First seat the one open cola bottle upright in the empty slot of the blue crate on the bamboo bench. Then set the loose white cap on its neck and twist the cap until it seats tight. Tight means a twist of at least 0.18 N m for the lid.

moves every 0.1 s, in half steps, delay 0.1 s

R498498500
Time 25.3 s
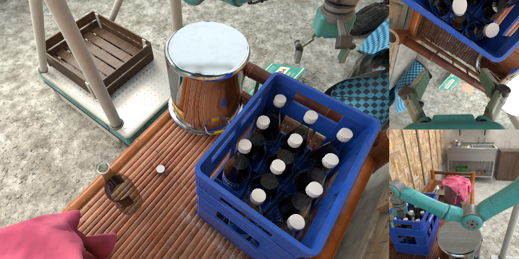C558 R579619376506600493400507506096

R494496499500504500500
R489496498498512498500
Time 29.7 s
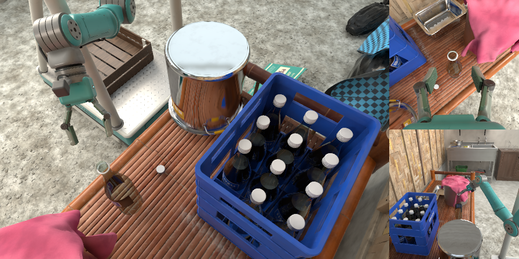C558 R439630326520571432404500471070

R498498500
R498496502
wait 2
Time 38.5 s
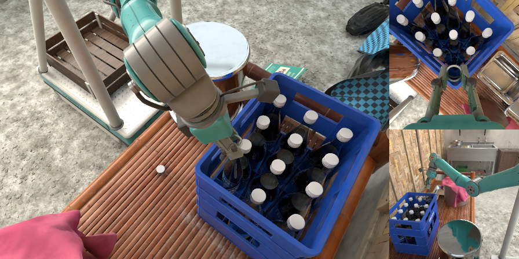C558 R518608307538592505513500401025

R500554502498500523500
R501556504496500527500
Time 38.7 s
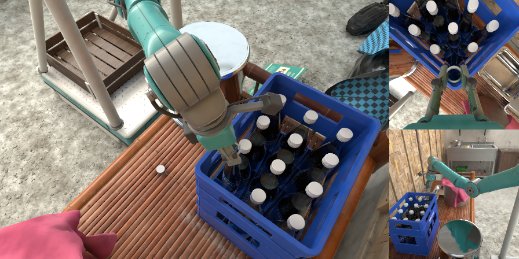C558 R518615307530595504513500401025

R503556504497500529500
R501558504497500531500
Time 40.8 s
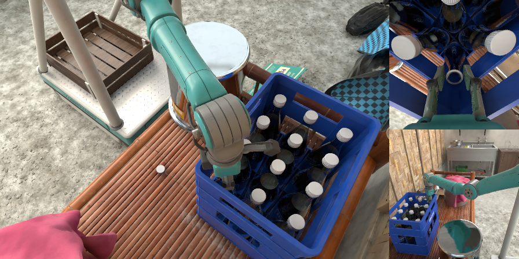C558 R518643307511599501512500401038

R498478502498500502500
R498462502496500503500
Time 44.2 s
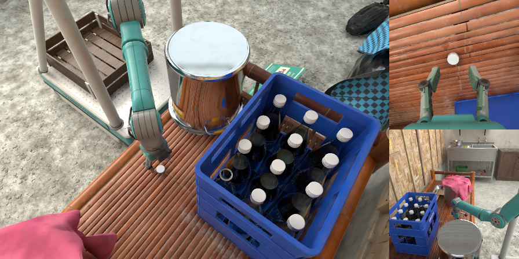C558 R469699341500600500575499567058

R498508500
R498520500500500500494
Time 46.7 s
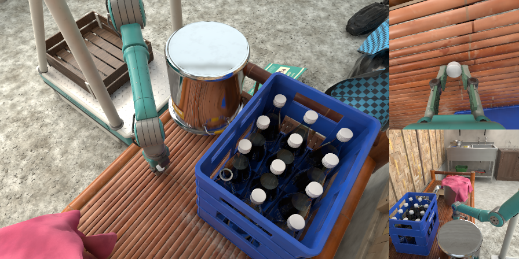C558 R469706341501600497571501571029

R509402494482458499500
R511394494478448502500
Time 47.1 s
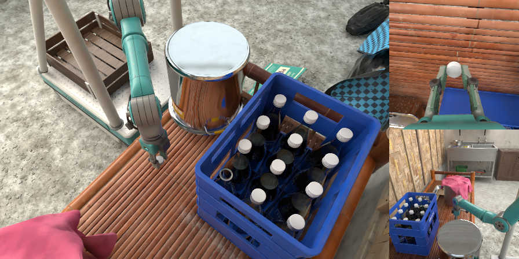C558 R471685339504599483543513589029

R515390492473440508500
R517390491472440513500
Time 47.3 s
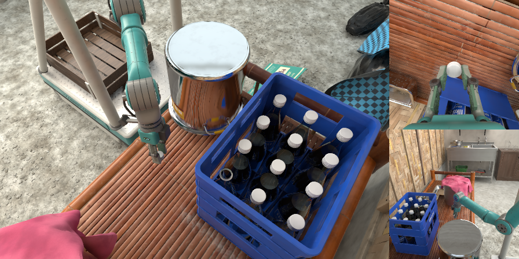C558 R472673338507596474521524595029

R520390489472438515500
R526396486476438516500
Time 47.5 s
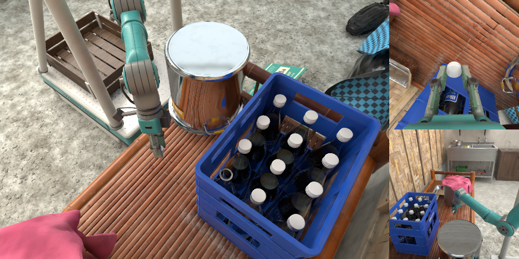C558 R474661337509594466498534594029

R533400480479440518500
R541404477481440521500
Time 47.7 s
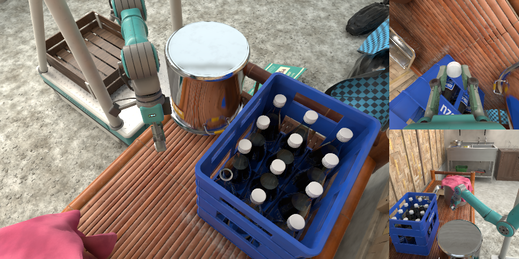C558 R477650335511591460474541587029

R549406476483440523500
R551408476485440523500
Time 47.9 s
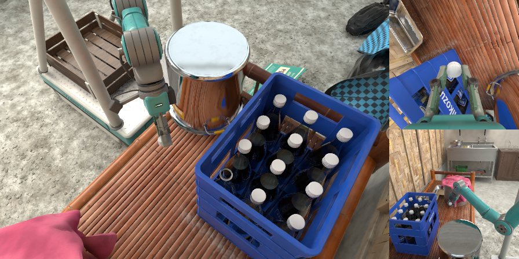C558 R482640333513589457452544576029

R550412474486440525500
R554422473490442528500
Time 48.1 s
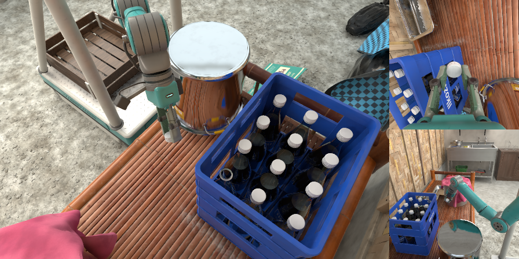C558 R488630330515588455432542560029

R558434472495444531500
R562450468502448536500
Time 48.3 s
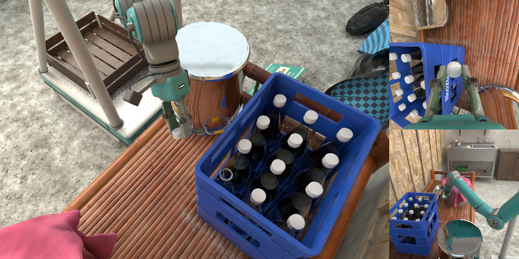C558 R495622327515588456416535542029

R568464467509450541500
R570476467515450544500
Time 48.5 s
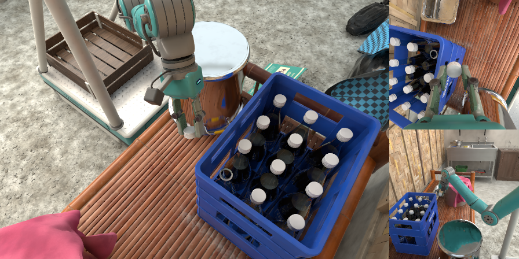C558 R502618323510591460406521525029

R569486465519452545500
R564496468521458541500
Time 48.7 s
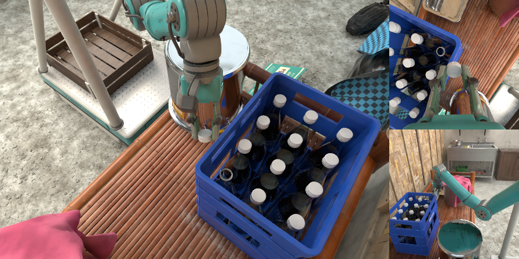C558 R510616319501594467400503507029

R557502475520464533500
R540508482514474522500
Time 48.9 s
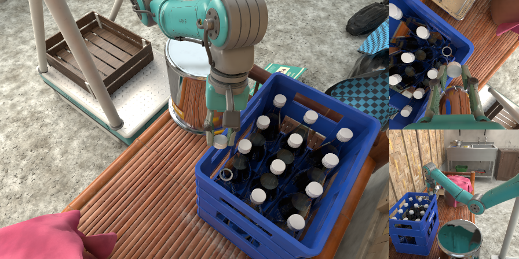C558 R517616315490596475401488492029

R524512488508482513500
R512512496505492505500
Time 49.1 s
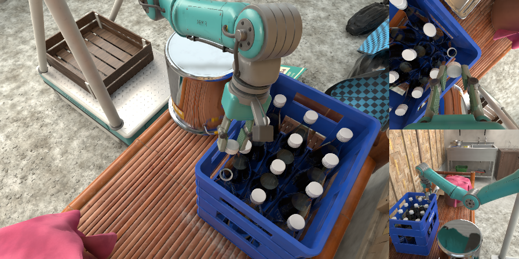C558 R520617313485596478403481482029

R504510499502498502500
hold
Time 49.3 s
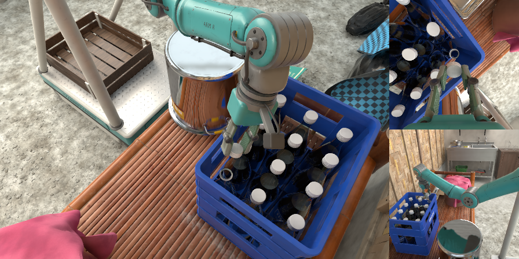C558 R522619313484597480404480480029

hold
hold
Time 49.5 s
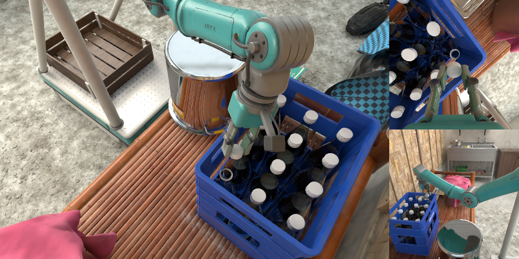C558 R522619313484597480404480479029

R498498502
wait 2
R498496502
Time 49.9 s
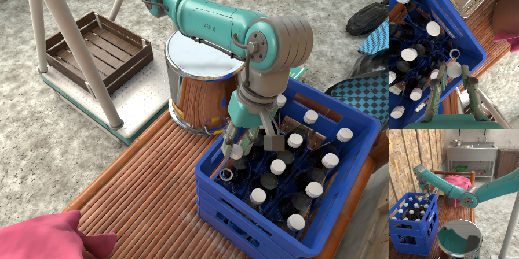C558 R522619313484597479404480480029

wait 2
R495510497
R493526493
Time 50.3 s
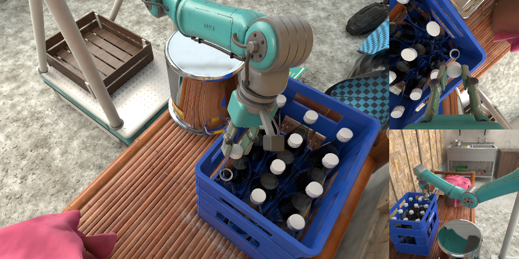C558 R522620313484597479404480480029

R490542489
R490552489
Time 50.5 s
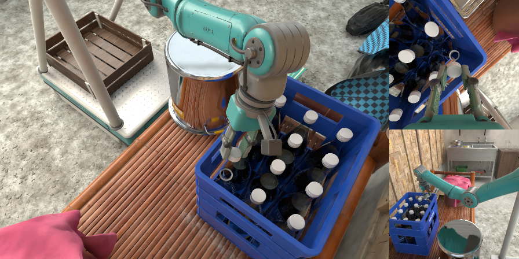C558 R521624312484597480404480480029

R490544489
R492528491
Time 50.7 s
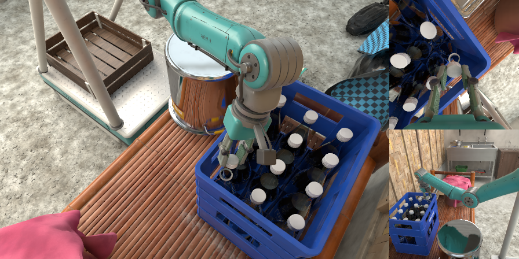C558 R520630310484597480404480480029

R493514493
R491504493
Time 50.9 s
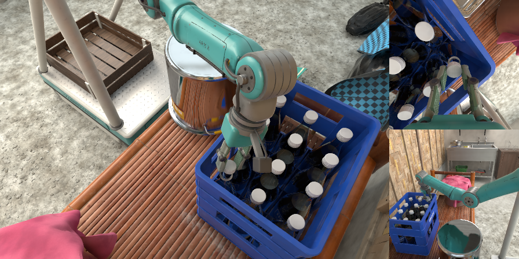C558 R519633309484597480404480480029

R491498493502500498500
R493496493505500495500
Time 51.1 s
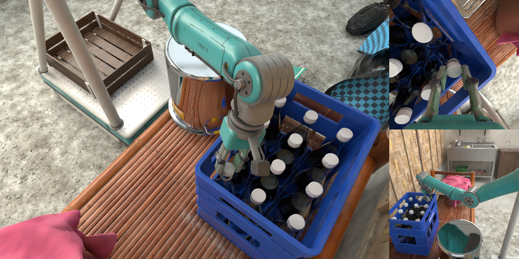C558 R518633308484597480404480480029

R495498495511500492500
R495498497515500490500
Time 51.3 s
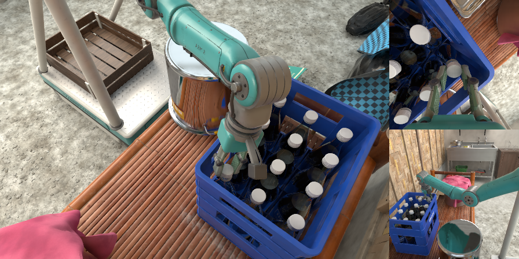C558 R517633307486598483404483479029

R495498497514500488500
R495498497514500488500
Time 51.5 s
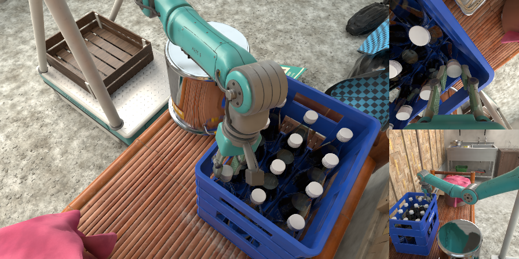C558 R517633307490599488403488478029

R498500500514500488500
R498500500513500490500
